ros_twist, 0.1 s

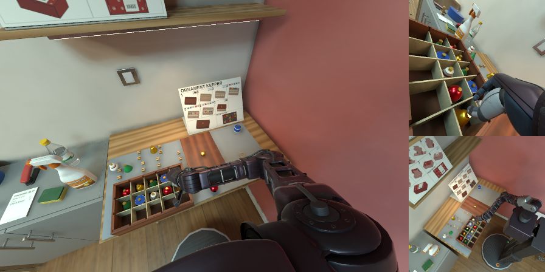R 384 18 97, 7 4 -100, 83 55 8, 6, tips 13 25 104, 13 53 106, 6 36 62, -8 34 55, -17 33 50. Base. Head -20 50. Camera 122 -29 704, 60 -22 -77, -34 -94 0

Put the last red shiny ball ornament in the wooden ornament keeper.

twist: {linear: {x: 0.000, y: 0.131, z: 0.005}, angular: {x: -0.13, y: 0.10, z: 0.40}}
gripper: {position: 0.007}
thumb: {thumb_x: 0.000, thumb_y: 0.000, thumb_z: 0.000}
index: {index_x: 0.000, index_y: 0.000, index_z: 0.000}
middle: {middle_x: 0.000, middle_y: 0.000, middle_z: 0.000}
ring: {ring_x: 0.000, ring_y: 0.000, ring_z: 0.000}
little: {little_x: 0.000, little_y: 0.000, little_z: 0.000}
cmd_vel: {linear: {x: 0.000, y: 0.000}, angular: {z: 0.00}}
head: {pan: 0.00, tilt: 0.00}
